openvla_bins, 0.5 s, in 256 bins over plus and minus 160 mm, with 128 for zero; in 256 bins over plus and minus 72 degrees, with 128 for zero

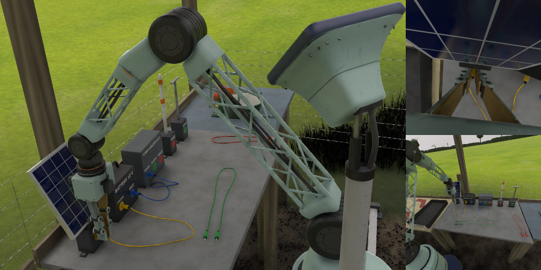R -331 323 1587, 6 89 44, 33 -44 84, 13. Base. Camera 1858, -7 -89 -44

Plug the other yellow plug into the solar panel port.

120 127 130 128 128 128 0 128 128 128
